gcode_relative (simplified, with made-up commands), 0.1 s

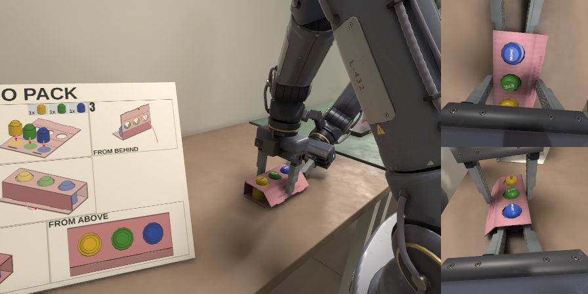R 395 -78 16, 9 86 -50, 99 -10 0, 30. L 396 3 33, 3 0 -100, -99 11 -3, 75. Base. Camera 103 546 356, 60 -70 -38, -75 -66 4

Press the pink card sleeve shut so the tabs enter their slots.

T1 G91 G1 X0.1 Y0.0 Z0.0 A-0.1 B0.1 C0.3 S30.4
T2 G91 G1 X0.2 Y0.0 Z-4.4 A0.1 B-0.2 C0.0 S74.6
